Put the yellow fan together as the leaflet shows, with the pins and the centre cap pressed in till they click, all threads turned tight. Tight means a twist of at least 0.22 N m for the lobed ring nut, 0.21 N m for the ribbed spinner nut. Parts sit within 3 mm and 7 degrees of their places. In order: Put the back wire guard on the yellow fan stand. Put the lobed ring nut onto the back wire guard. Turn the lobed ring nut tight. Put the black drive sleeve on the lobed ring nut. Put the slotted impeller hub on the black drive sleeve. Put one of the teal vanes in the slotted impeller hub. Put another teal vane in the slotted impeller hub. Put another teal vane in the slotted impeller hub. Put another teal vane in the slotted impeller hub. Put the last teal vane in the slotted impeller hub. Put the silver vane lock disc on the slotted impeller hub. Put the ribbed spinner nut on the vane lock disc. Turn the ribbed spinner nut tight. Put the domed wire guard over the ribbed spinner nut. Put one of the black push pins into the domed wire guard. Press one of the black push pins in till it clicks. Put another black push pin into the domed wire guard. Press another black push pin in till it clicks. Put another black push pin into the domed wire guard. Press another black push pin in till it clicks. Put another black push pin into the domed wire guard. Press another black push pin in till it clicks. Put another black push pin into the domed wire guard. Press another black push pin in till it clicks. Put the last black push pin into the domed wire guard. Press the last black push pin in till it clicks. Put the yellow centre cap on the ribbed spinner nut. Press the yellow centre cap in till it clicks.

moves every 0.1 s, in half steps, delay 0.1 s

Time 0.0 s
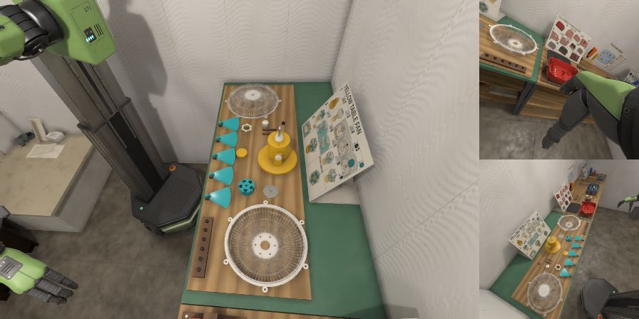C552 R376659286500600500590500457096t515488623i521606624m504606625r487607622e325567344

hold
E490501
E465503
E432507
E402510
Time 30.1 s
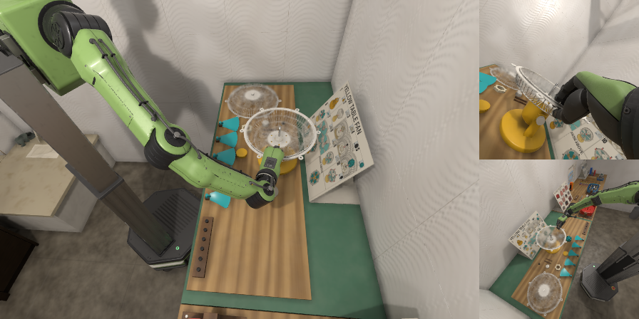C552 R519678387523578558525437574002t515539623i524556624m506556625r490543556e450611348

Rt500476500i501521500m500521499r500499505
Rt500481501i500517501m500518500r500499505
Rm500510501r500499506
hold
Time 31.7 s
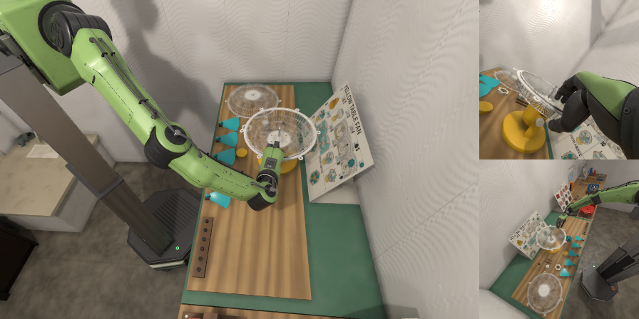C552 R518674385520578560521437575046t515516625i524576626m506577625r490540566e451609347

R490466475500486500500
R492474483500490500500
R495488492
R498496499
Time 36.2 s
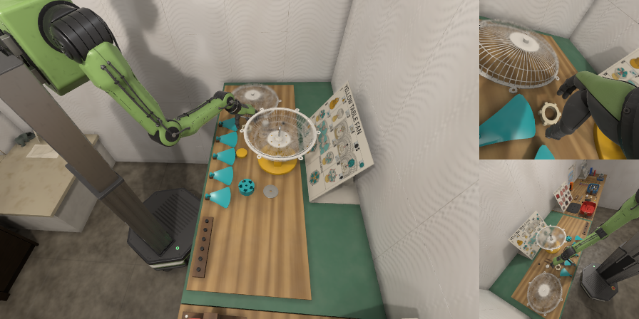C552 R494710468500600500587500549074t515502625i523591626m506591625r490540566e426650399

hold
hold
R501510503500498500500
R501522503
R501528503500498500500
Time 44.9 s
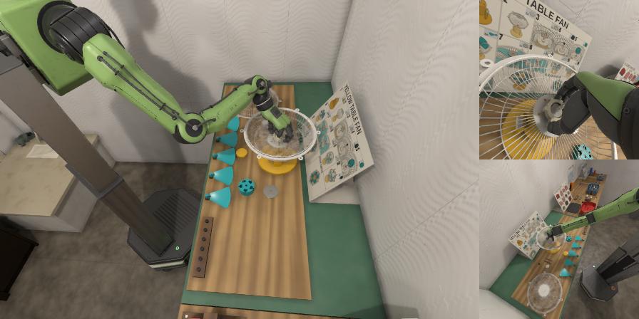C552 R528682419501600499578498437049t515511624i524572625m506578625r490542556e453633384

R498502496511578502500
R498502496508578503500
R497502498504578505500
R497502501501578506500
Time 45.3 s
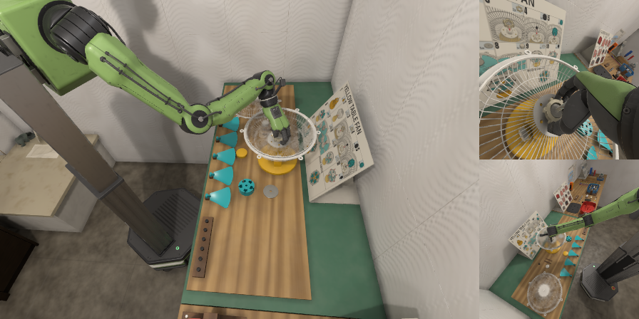C552 R528682419502600506538505407049t515511624i524572625m506577624r490542556e457631395

R499502502498578506500i499489498m500491499r500501499
R498502503497576505500
R498502503496562502500
R500502504497544501500
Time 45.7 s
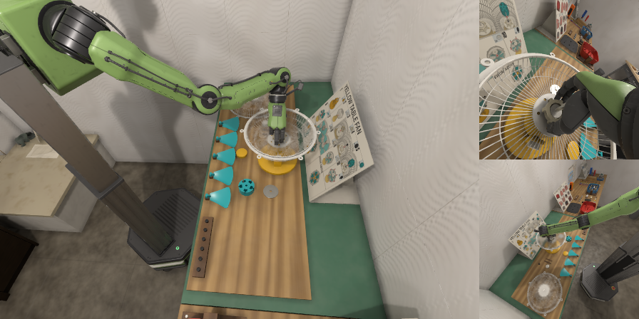C552 R527682419501600504481504402049t515510625i524571625m506577625r490543555e465623410

R499502502498524499500
hold
hold
Rt501519498i498492499m500493499
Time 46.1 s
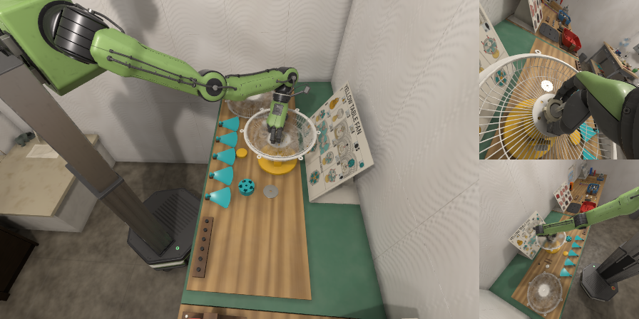C552 R527682419502600502461503408049t515510625i525571625m506577625r490543555e469618415

Rt500506500i499497500m500498500
Rt500499500i500501500m500501500
Rt500498500i500502500m500502500
Rt500497500i500503500m500503500
Rt500497500i500504500m500504500
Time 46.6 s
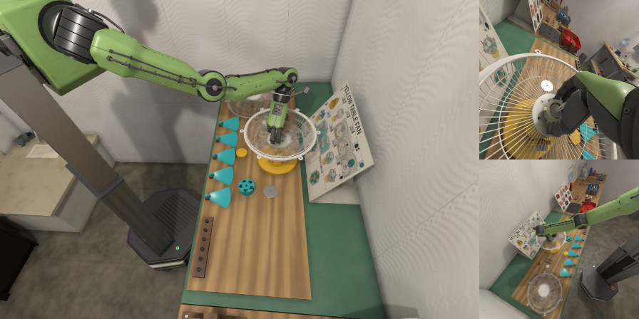C552 R527682419502600502461503408053t515508625i524573626m506578625r490543555e469618415

Rt500490500i500517500m500512500r500498505
Rt500487500i500523500m500517500r500497506
Rt500491499r500497507
Rt500497499r500499506
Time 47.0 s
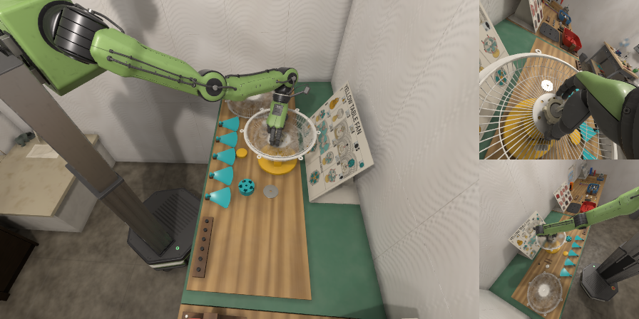C552 R527682419502600502461503408075t515499625i524588626m506589625r490541559e469618415

R502496501t500501500
R500484500500504504500r500500503
R498472499499506509500
R491474492501504517500i499500500r500500501
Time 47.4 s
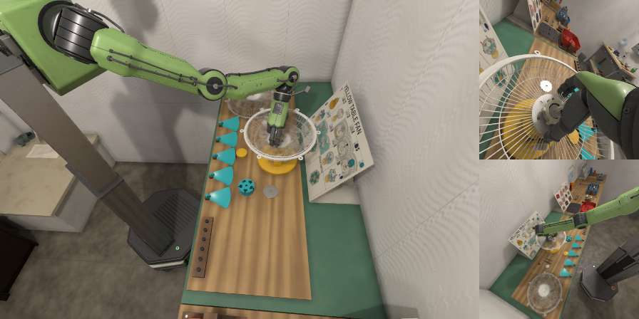C552 R527680419500600502459502409086t515496625i524597626m506597625r490540565e469617416

R481484485503500525500
R475492479504498531500
R470496476506500532500
R465498473504502531500
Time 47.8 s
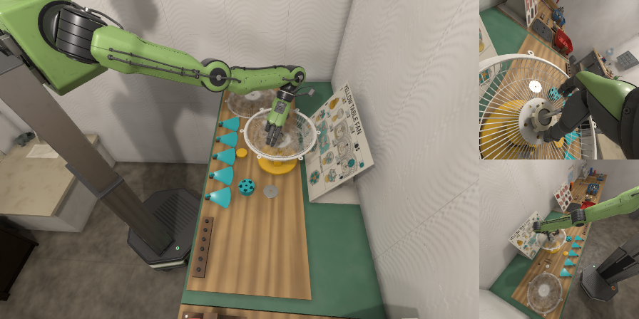C552 R523677416484599504459497409086t515496625i523597626m506597625r490540566e473610418

R462500471502506527500
R467502474499506521500
R476504482499504513500
R488514490496500502500
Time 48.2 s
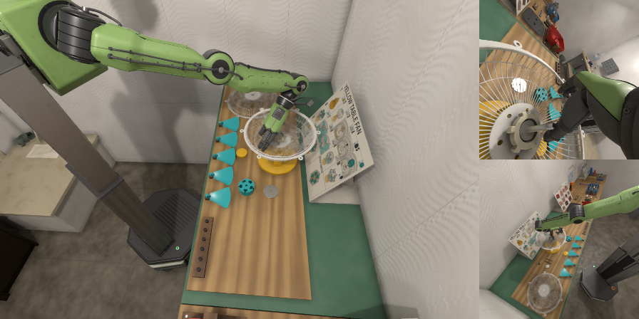C552 R514677410464593506458490410086t515496625i523597626m506597625r490540566e476604418

R498520496493498496500
R504518505494496491500
R512510515498496489500m500501500
R520506525501494484500
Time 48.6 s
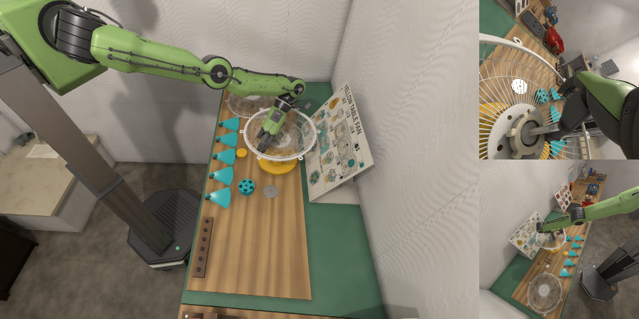C552 R514680409466594503458488410085t514497625i523597626m506597625r490540566e474608418

R524504529499494480500
R526504526496498473500t502499499
R530502519496502469500
R532502506496506469500t502498499
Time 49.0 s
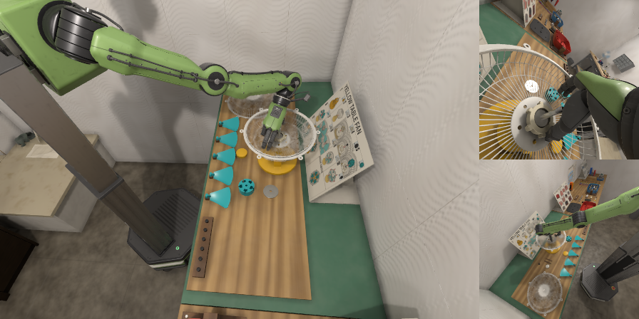C552 R520681415484599500460493409085t514498625i523597626m506598625r490540566e471613417

R531502496496508469500t503497500
R529502485496506476500
R526502474498502485500
R520502468498502492500
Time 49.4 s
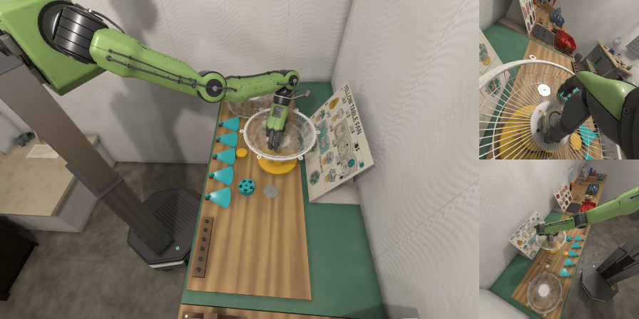C552 R527682413503600498456499410088t514495624i523597626m506598625r490540566e469617414

R511500464496504495500t503501500
R499498464493506500500
R490494463491506506500t502503500
R488484471494508510500t501504501
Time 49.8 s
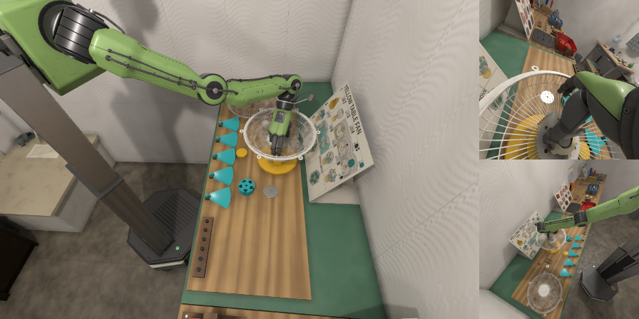C552 R529682406505600494453497412089t516493624i523597626m506598625r490540566e470617410

R489476484496508510500t500504501
R501476517502502504500t499504501
R505482548510494504500t498501500
R483490560519486526500t498499500
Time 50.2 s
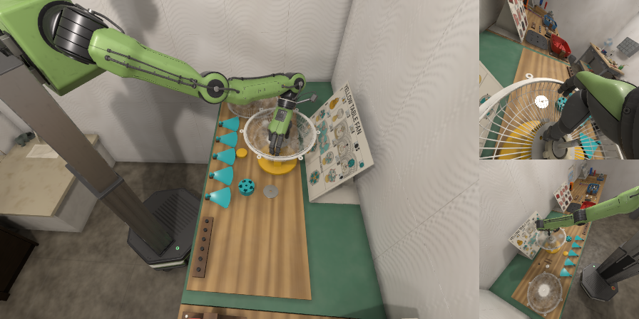C552 R528678406500600494451495413085t517497625i523597626m506598625r490540566e471615410

R454498546523484553500
R437504510518494554500
R439506473506504542500
R461514468497504519500
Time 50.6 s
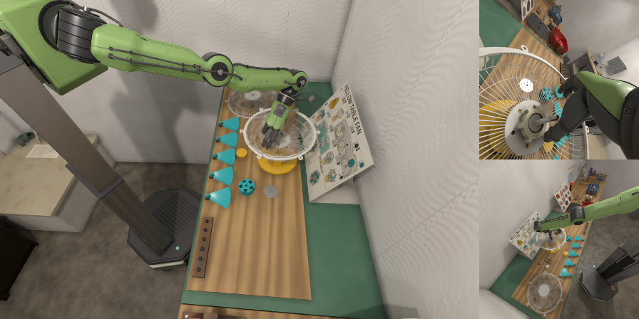C552 R518677413472596505459493409087t515496624i523597626m506598625r490540566e475606418

R486522484493500500500
R504520505495496490500
R513512518497496486500
R519504526498496485500
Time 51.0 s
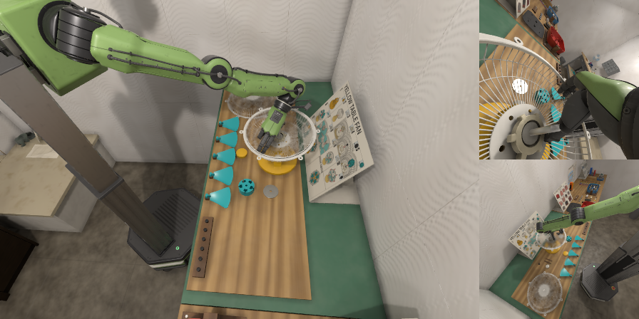C552 R514681409467594503459488410086t515496625i523597626m506597625r490540566e474608418

R524502529499494480500
R530502527497498475500
R532504520495502471500t503497499
R531502508494506468500t503497499
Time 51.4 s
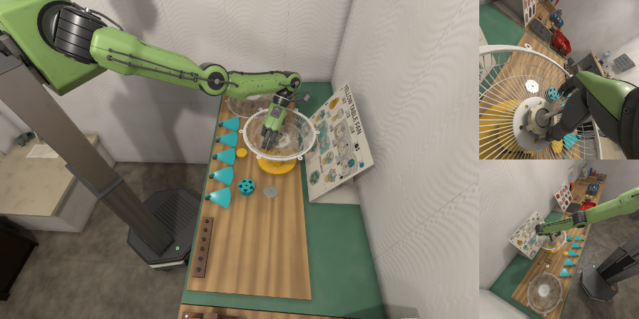C552 R520682415484599500460494409085t513498625i523597626m506598625r490540566e471613417

R527502496495506471500t503497499
R528502482498504477500t503498500
R528502475498502485500
R522500469496504491500
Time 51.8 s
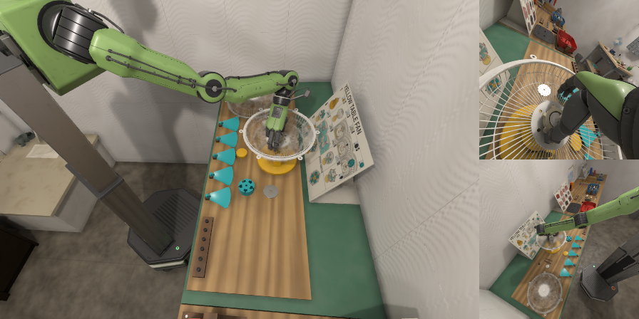C552 R527682413503600498456500410088t514494624i523597626m506598625r490540566e469618414

R511500464496504495500t503501501
R499498461494506501500t502503501
R489494465493506507500
R487484473495508508500t499503500
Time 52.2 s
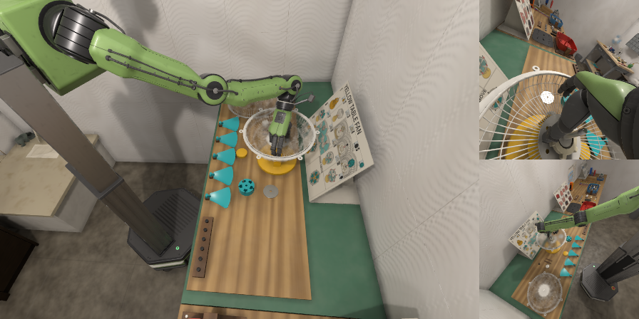C552 R529682406505600494453497412088t518495624i523597626m506598625r490540566e470617410

R490476482495508508500t498501500
R495482490
Rt498500500
hold
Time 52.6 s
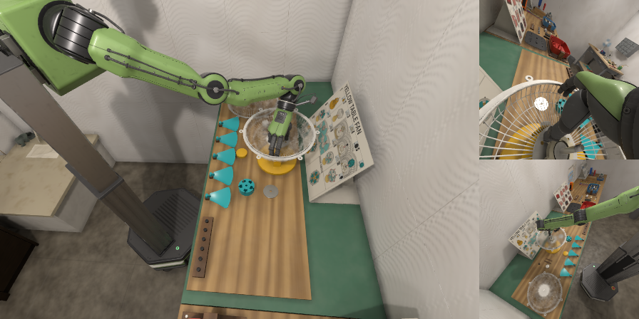C552 R527679402500600491450492414086t516496625i523597626m506597625r490540566e471616409

hold
R499500502500500500500
R500498504
R504494527506496499500
R504492550511494502500
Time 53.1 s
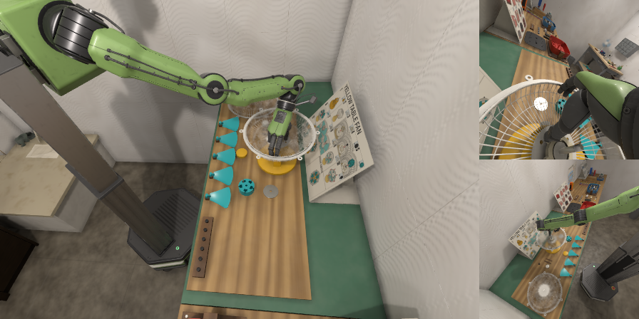C552 R527678403500600491450492414086t515496624i523597626m506598625r490540566e471616409

R481494556518488528500
R453496544523484553500
R440502509518494554500
R441506474506506542500
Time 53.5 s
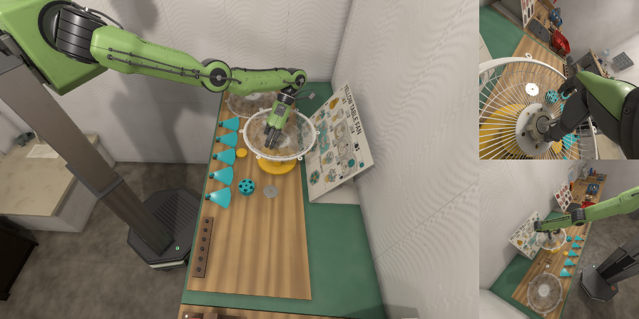C552 R520677413476597504459493409086t515496624i523597626m506598625r490540566e473610417

R461514468497506519500
R486520484494500501500
R504518505494496491500
R513510518496494488500
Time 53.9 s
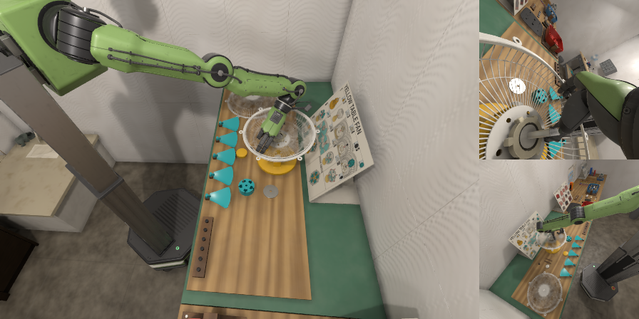C552 R513680408465594503458487410086t515496624i523597626m506597625r490540566e475606418

R519506526498494485500
R526504531501494479500
R530502527497498475500t503497499
R531504518495502471500
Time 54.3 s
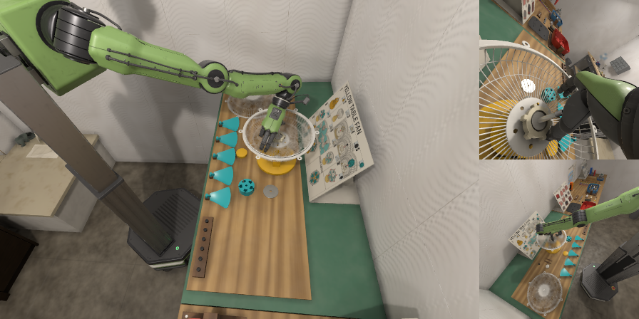C552 R516681413476597501461491408084t513499625i523597626m506598625r490540566e472612418

R531504508496506469500t504497499
R528502497496508469500
R527500484498506477500t504498500
R526500474498502485500
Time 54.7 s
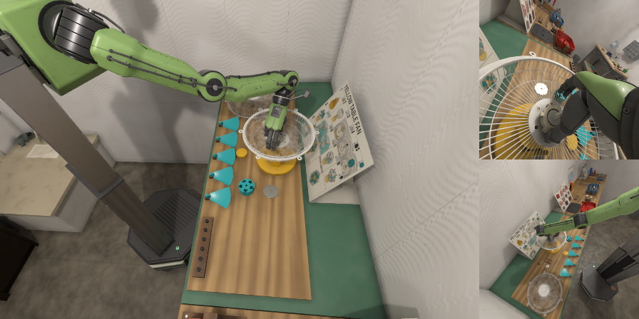C552 R525683415500600498456498410087t514495624i523597626m506598625r490540566e469617415

R522500466496502491500t503500501
R511500464495504497500
R498498463494506501500t501503501
R489494465494506506500t500503501
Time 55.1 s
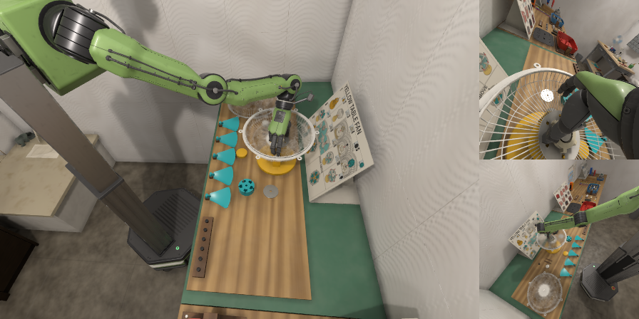C552 R529682407505600495454498411089t518494624i523597626m506598625r490540566e470618411

R487484473493508507500t498502500
R491476485495506508500
R501476517502502504500t497501500
R505482548510494504500
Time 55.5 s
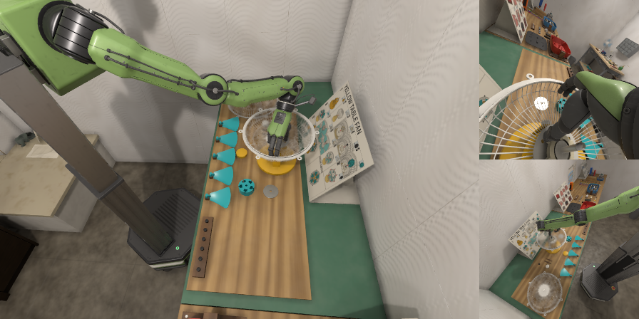C552 R526679402500600491450492414086t516496624i523597626m506598625r490540566e471616409

R484492559518488528500
R454498546523484553500e525444554
R439502511518494554500
R440504476507504540500
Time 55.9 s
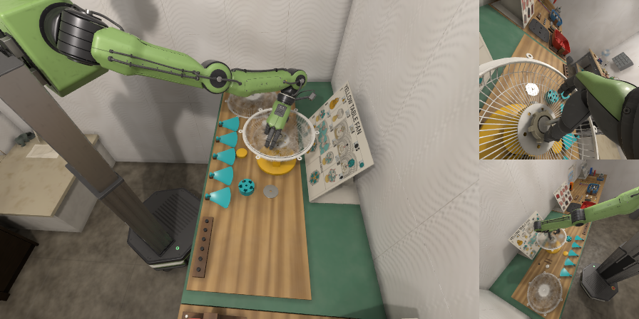C552 R520677413476597504459493409086t515496625i523597626m506598625r490540566e474611416

R461516468497506519500
R486520481494500501500
R502520504494496491500
R513512518496496488500
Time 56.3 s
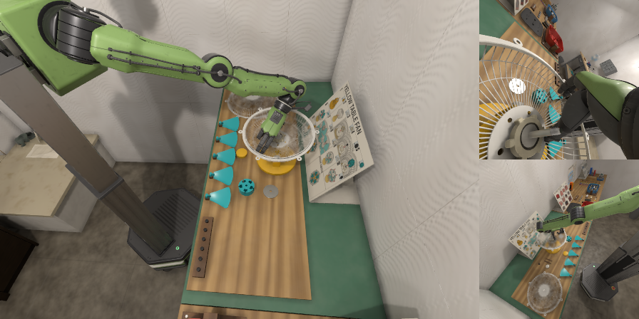C552 R513681408465594503458487410086t515496625i523597626m506597625r490540566e475606418

R519506526499494483500
R526502533501494479500
R530502531496498476500t503496499
R534502522493502470500t505495499
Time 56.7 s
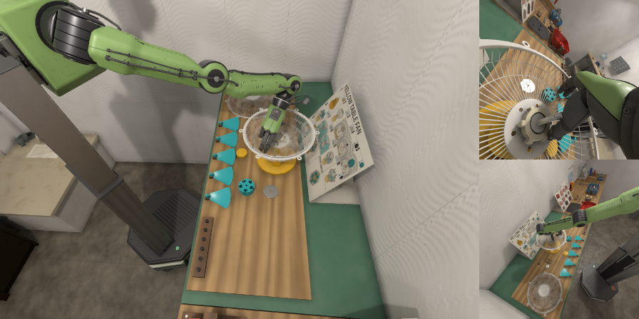C552 R517682413478598501460492409083t512500625i523597626m506598625r490540566e472611418

R532504506493506470500t505495499
R528502494497506472500t505497499
R526500481498504477500
R526500474499504483500
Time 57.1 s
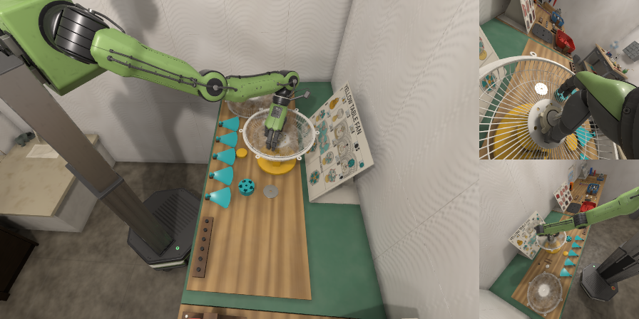C552 R525683414499600498457498410088t515495624i523597626m506598625r490540566e469617415

R522500469498504489500
R513500465496504495500t503501501
R499498461493504503500t502501501
R488494464493506507500t500503501
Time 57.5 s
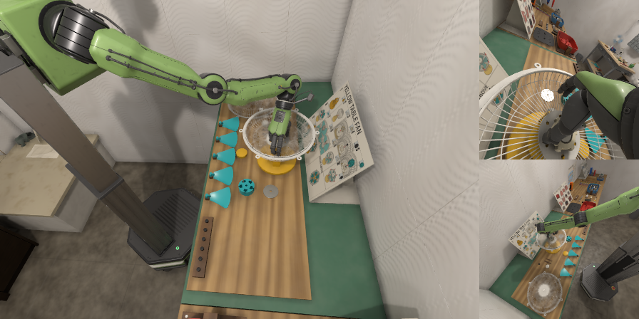C552 R529683408505600495454498411089t518493624i523597626m506598625r490540566e470618411

R487484473493508507500t498503501
R491476487496508507500t497502500
R501476520502502504500
R505482548510494504500
